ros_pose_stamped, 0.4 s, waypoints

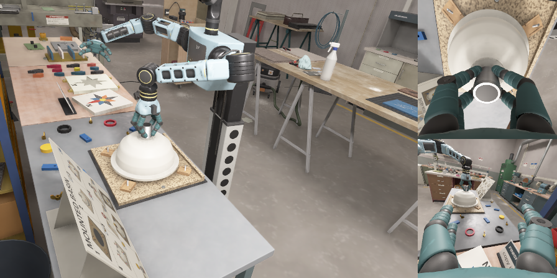R 530 -276 281, 17 98 -7, 97 -15 19, 112, tips 19 -66 131, 19 66 131, -19 66 131, -19 -66 131. L 433 320 160, 2 0 -100, -97 -26 -2, 15, tips 20 14 130, 19 -16 130, -19 -15 130, -19 15 130. Base. Camera 701 1255 712, -43 -75 -50, -90 43 13
right_pose: {position: {x: 0.5298, y: -0.2761, z: 0.2813}, orientation: {x: -0.510, y: -0.525, z: -0.562, w: 0.387}}
right_gripper: {position: 0.1117}
right_thumb: {thumb_x: 0.0186, thumb_y: -0.0658, thumb_z: 0.1312}
right_index: {index_x: 0.0186, index_y: 0.0657, index_z: 0.1312}
right_middle: {middle_x: -0.0186, middle_y: 0.0657, middle_z: 0.1312}
right_ring: {ring_x: -0.0186, ring_y: -0.0657, ring_z: 0.1312}
left_pose: {position: {x: 0.4335, y: 0.3202, z: 0.1600}, orientation: {x: -0.793, y: 0.610, z: -0.005, w: 0.006}}
left_gripper: {position: 0.0146}
left_thumb: {thumb_x: 0.0197, thumb_y: 0.0143, thumb_z: 0.1295}
left_index: {index_x: 0.0186, index_y: -0.0165, index_z: 0.1302}
left_middle: {middle_x: -0.0186, middle_y: -0.0152, middle_z: 0.1301}
left_ring: {ring_x: -0.0186, ring_y: 0.0149, ring_z: 0.1298}
base: {forward: 0.0000, left: 0.0000, turn_left: 0.000}

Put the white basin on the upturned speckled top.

right_pose: {position: {x: 0.5291, y: -0.2760, z: 0.2817}, orientation: {x: -0.509, y: -0.525, z: -0.562, w: 0.387}}
left_pose: {position: {x: 0.4334, y: 0.3199, z: 0.1488}, orientation: {x: -0.793, y: 0.610, z: -0.004, w: 0.006}}
left_gripper: {position: 0.0013}
left_thumb: {thumb_x: 0.0177, thumb_y: -0.0117, thumb_z: 0.1155}
left_index: {index_x: 0.0206, index_y: 0.0255, index_z: 0.0992}
left_middle: {middle_x: -0.0166, middle_y: 0.0248, middle_z: 0.1001}
left_ring: {ring_x: -0.0166, ring_y: -0.0251, ring_z: 0.1008}
base: {forward: 0.0001, left: -0.0002, turn_left: 0.000}
